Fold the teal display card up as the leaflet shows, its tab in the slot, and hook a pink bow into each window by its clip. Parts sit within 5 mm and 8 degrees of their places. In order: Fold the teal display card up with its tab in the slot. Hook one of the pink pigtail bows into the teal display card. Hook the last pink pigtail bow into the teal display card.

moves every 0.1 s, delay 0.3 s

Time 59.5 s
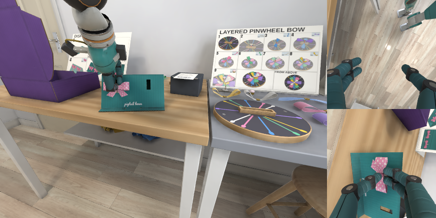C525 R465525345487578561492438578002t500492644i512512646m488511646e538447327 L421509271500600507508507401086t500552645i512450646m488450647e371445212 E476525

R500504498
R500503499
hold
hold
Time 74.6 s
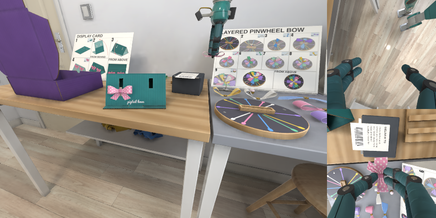C525 R549503383500600503529497596012t500484645i512512646m488513646e591443319 L421509271500600507508507401086t500552645i512450646m488450647e371445212 E476525

R481500480511497498500
R473500472515496498500
R467500466517495498500
R464501462519495498500
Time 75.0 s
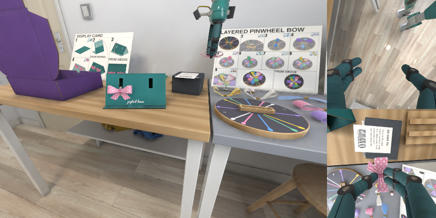C525 R546503380502600509527490596012t500484645i512512646m488513646e593442318 L421509271500600507508507401086t500552645i512450646m488450647e371445212 E476525

R464503461520494498500
R463505461520494498500e489495505
R463508462519494497500
R464512463519495497500
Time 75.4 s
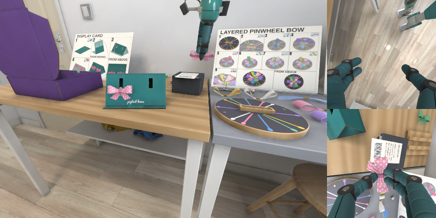C525 R532503366503593536520464591012t500484645i512512646m488513646e598440314 L421509271500600507508507401086t500552645i512450646m488450647e371445212 E476525

R463515466519495498500
R462516470520494498500
R462518478519495497500e432516522
R462520486518495498500
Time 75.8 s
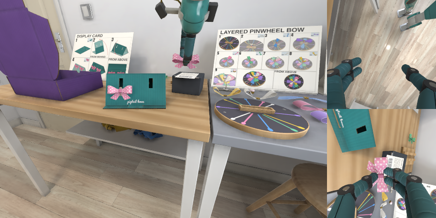C525 R516507350502578562510438578012t500484645i512512646m488513646e589439319 L421509271500600507508507401086t500552645i512450646m488450647e371445212 E476525

R466520496515496498500e442519509
R473519504511497498500e453509502
R481516510507498499500e471506500
R487513512504498500500t500507497i500496499e483507499
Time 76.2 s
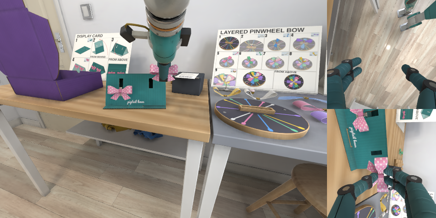C525 R500514342498558581502419558012t500484645i512512646m488513646e562446328 L421509271500600507508507401086t500552645i512450646m488450647e371445212 E476525

R493510510502499500500t500508497
R496504507
hold
hold
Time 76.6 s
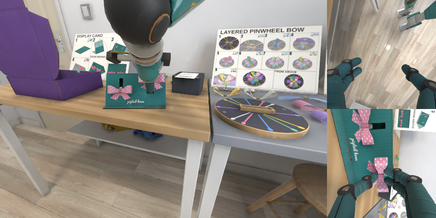C525 R492520346497550587499413550012t500484645i512512646m488513647e548450329 L421509271500600507508507401086t500552645i512450646m488450647e371445212 E476525

R500500500
R500500500501500500500
hold
hold
R499501501
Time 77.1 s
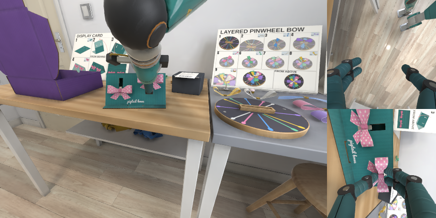C525 R492521348497549587499413549011t500484645i512513647m488513647e547451329 L421509271500600507508507401086t500552645i512450646m488450647e371445212 E476525

R499503503
R499504505501499499500
R499505506502499499500
R499505506
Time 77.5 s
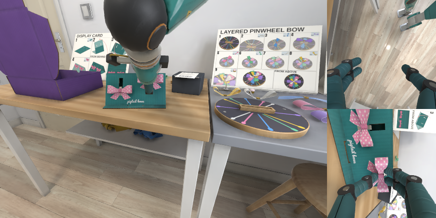C525 R491521348497548587499412548011t500484645i512513647m488513647e547451329 L421509271500600507508507401086t500552645i512450646m488450647e371445212 E476525

R499504505
R500502505
R500502504
R500502503
